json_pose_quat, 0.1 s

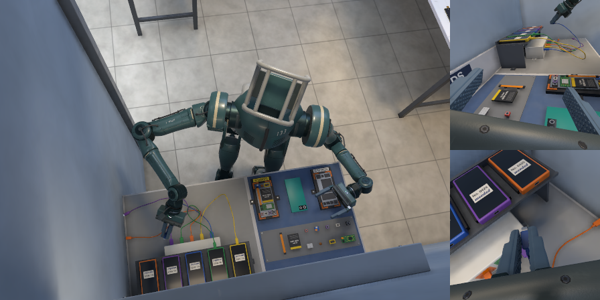R 570 -356 1012, 75 -16 -64, -20 -98 1, 11. L 349 320 1000, 55 -83 -7, -80 -50 -35, 110. Base. Camera 690 -162 2515, -33 0 -94, -13 99 5
{"right": {"position": [0.570, -0.356, 1.012], "rotation": [0.049, 0.901, -0.090, 0.422], "gripper": 0.011}, "left": {"position": [0.349, 0.320, 1.000], "rotation": [0.211, 0.572, -0.455, 0.648], "gripper": 0.110}, "base": [0.000, 0.000, 0.000]}

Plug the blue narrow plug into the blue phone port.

{"right": {"position": [0.561, -0.310, 1.012], "rotation": [0.008, 0.906, -0.013, 0.423], "gripper": 0.000}, "base": [0.000, 0.000, 0.001]}
